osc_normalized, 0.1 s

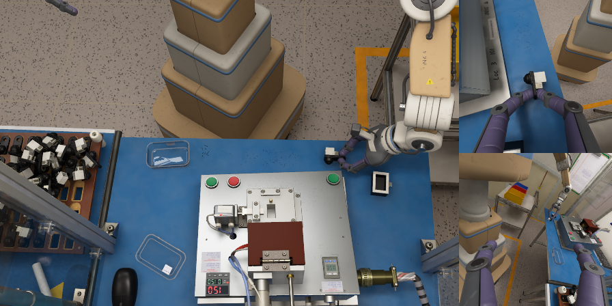R 325 -86 278, -31 85 -43, 78 49 40, 126, tips 0 -74 146, 0 74 147. L 250 554 24, 19 -50 -85, -93 -36 0, 2, tips 0 9 146, 0 -10 147. Camera 690 625 1063, -27 -27 -92, -56 83 -8

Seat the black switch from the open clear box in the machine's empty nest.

[0.000, 0.000, 0.000, 0.000, 0.000, 0.000, -1.00, 0.000, 0.000, 0.000, 0.000, 0.000, 0.000, -0.001, -0.001, 0.010, 0.000, 0.000, 0.000, 1.00, 0.000, -0.016, -0.009, 0.000, 0.028, -0.014]
